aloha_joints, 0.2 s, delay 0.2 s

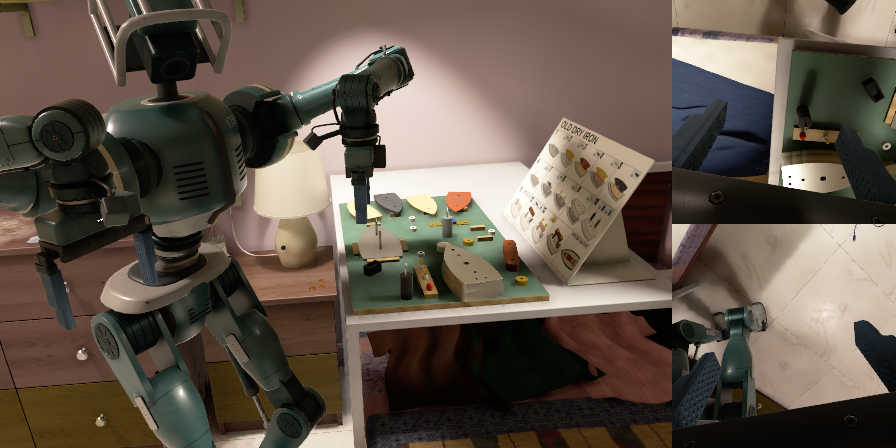R joints 10 107 11 123 -65 97 -145, 307 -370 275, 0 0 -100, 0 -100 0, 110. L joints 114 37 -97 114 -70 89 -76, 381 111 237, 0 0 -100, -47 88 0, 90. Torso joints 387. Base. Camera 901 -714 603, -53 76 -38, 83 56 -6
[1.985, 0.642, -1.697, 1.992, -1.223, 1.547, -1.327, 0.82, 0.170, 1.860, 0.184, 2.151, -1.132, 1.699, -2.531, 1.00, 0.387, 0.000, 0.000, 0.000]

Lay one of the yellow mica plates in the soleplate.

[1.963, 0.973, -1.807, 2.200, -1.344, 1.513, -1.149, 0.82, 0.170, 1.859, 0.183, 2.153, -1.135, 1.699, -2.530, 1.00, 0.388, 0.000, 0.000, 0.000]
